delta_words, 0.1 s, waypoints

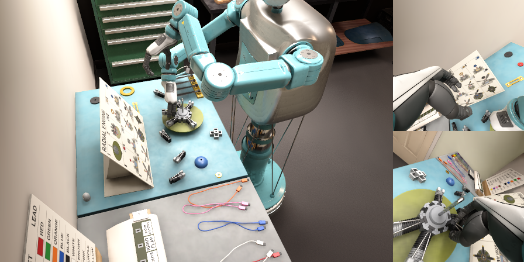R -97 891 973, -8 100 -2, 9 -2 -100, 18, tips 15 29 123, 21 62 125, 4 63 124. L -130 639 933, 0 100 0, 88 0 48, 52, tips 15 -13 125, 21 -80 125, 4 -80 125. Base. Camera 962, 1 72 69, 100 -2 0

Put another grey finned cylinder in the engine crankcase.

R down 1 away 1 tipaway 0 open 2t500499500i500501500m500501500 L right 0 tipaway 0 close 1t501499500i499500500m500500500 B500500500
